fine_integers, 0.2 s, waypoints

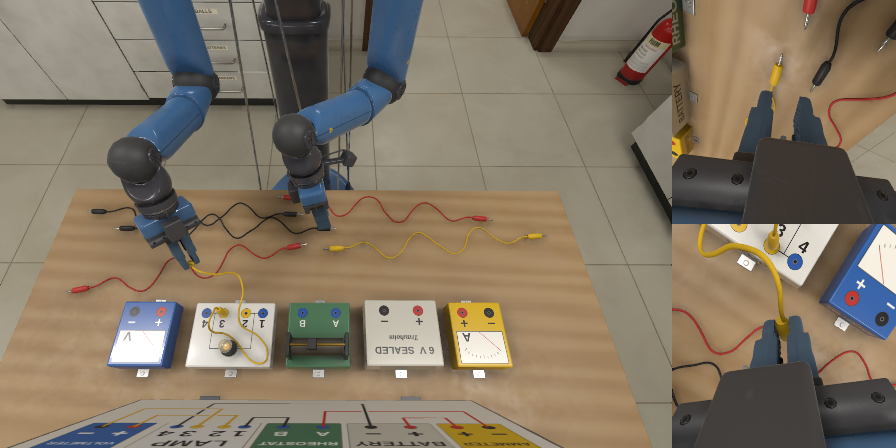R 480 -188 926, 40 14 -91, 66 -73 17, 11. L 369 79 904, 19 20 -96, -96 -17 -23, 23. Base. Camera 755 112 1577, -48 0 -88, -1 100 0
48037,-18808,92586,28296,11426,6776,1130,36868,7944,90392,-22139,18116,-306,2330,0,0,0

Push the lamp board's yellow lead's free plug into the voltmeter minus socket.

49681,-24139,92996,28770,9319,10349,2,35325,5714,88512,-19978,19293,1656,2330,12,13,1
